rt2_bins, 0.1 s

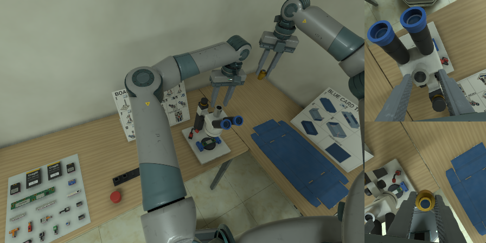R 724 -179 459, 0 0 -100, -28 -96 0, 32. L 631 21 357, 1 0 -100, -9 100 0, 49. Base. Camera 80 277 909, 63 -11 -77, -9 -99 8

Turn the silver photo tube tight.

0 120 146 121 128 128 132 255 118 144 124 128 128 135 157 128 128 128
